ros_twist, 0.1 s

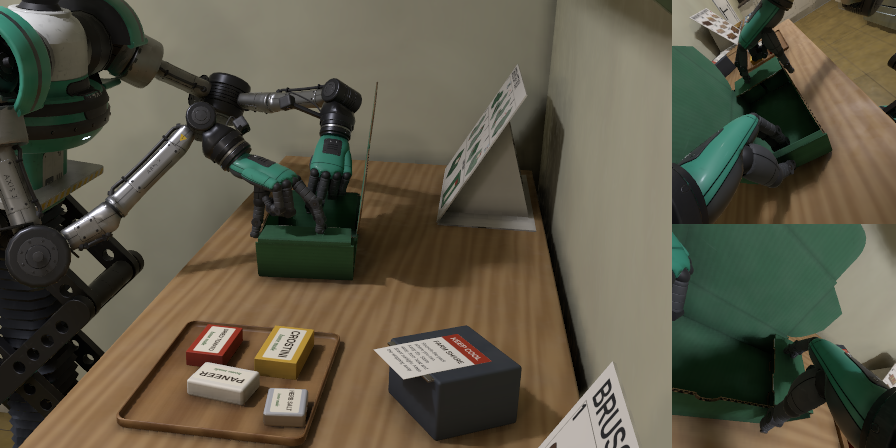R 489 -107 77, 22 -6 -97, 96 -16 22, 96, tips 15 -12 123, 23 106 124, 6 107 125, -10 40 66, -21 39 59. L 496 99 49, -16 1 -99, -14 99 4, 5, tips 16 -33 124, 23 -53 123, 6 -53 122, -10 -43 53, -22 -41 51. Base. Camera 769 -1414 533, -14 94 -32, 99 16 2

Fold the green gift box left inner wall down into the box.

right_twist: {linear: {x: 0.000, y: 0.000, z: 0.000}, angular: {x: 0.00, y: 0.00, z: 0.00}}
right_gripper: {position: 0.096}
right_thumb: {thumb_x: 0.000, thumb_y: 0.000, thumb_z: 0.000}
right_index: {index_x: 0.000, index_y: 0.000, index_z: 0.000}
right_middle: {middle_x: 0.000, middle_y: 0.000, middle_z: 0.000}
right_ring: {ring_x: 0.000, ring_y: 0.000, ring_z: 0.000}
right_little: {little_x: 0.000, little_y: 0.000, little_z: 0.000}
left_twist: {linear: {x: 0.002, y: -0.009, z: -0.012}, angular: {x: -0.23, y: -0.03, z: 0.03}}
left_gripper: {position: 0.000}
left_thumb: {thumb_x: -0.004, thumb_y: 0.078, thumb_z: 0.026}
left_index: {index_x: 0.005, index_y: -0.018, index_z: 0.010}
left_middle: {middle_x: 0.001, middle_y: -0.018, middle_z: 0.004}
left_ring: {ring_x: 0.000, ring_y: 0.000, ring_z: 0.000}
left_little: {little_x: 0.000, little_y: 0.000, little_z: 0.000}
cmd_vel: {linear: {x: 0.000, y: 0.000}, angular: {z: 0.00}}
